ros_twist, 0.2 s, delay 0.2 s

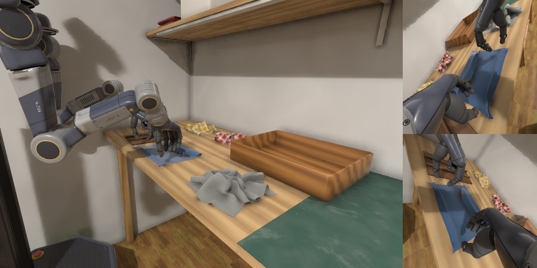R 441 -190 809, 2 2 -100, 69 72 2, 32, tips 15 23 125, 21 70 125, 4 71 125, -12 71 121, -27 73 109. L 411 9 809, 1 -1 -100, -87 49 -2, 32, tips 15 -23 124, 24 -70 125, 6 -71 126, -10 -40 66, -22 -39 59. Base. Camera 226 -893 1070, 44 86 -27, 89 -46 1

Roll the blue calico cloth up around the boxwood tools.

right_twist: {linear: {x: -0.016, y: -0.010, z: -0.028}, angular: {x: 0.00, y: 0.00, z: 0.00}}
right_gripper: {position: 0.032}
right_thumb: {thumb_x: 0.000, thumb_y: 0.000, thumb_z: 0.000}
right_index: {index_x: 0.000, index_y: 0.000, index_z: 0.000}
right_middle: {middle_x: 0.000, middle_y: 0.000, middle_z: 0.000}
right_ring: {ring_x: 0.000, ring_y: 0.000, ring_z: 0.000}
right_little: {little_x: 0.000, little_y: 0.000, little_z: 0.000}
left_twist: {linear: {x: -0.035, y: 0.005, z: -0.028}, angular: {x: 0.00, y: 0.00, z: 0.00}}
left_gripper: {position: 0.038}
left_thumb: {thumb_x: -0.001, thumb_y: 0.014, thumb_z: 0.000}
left_index: {index_x: 0.000, index_y: -0.015, index_z: 0.000}
left_middle: {middle_x: 0.000, middle_y: -0.015, middle_z: 0.000}
left_ring: {ring_x: 0.000, ring_y: 0.000, ring_z: 0.000}
left_little: {little_x: 0.000, little_y: 0.000, little_z: 0.000}
cmd_vel: {linear: {x: 0.000, y: 0.000}, angular: {z: 0.00}}
